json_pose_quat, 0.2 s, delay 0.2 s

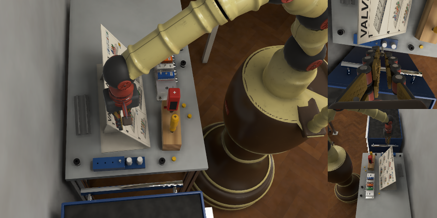R 629 153 301, 1 0 -100, -98 -19 -1, 8. Base. Camera 616 617 1280, -11 -45 -89, -99 10 7
{"arm": {"position": [0.629, 0.153, 0.301], "rotation": [0.004, -0.770, 0.638, -0.004], "gripper": 0.008}, "base": [0.000, 0.000, 0.000]}

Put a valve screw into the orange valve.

{"arm": {"position": [0.561, 0.077, 0.306], "rotation": [0.000, -0.861, 0.509, -0.003], "gripper": 0.007}}
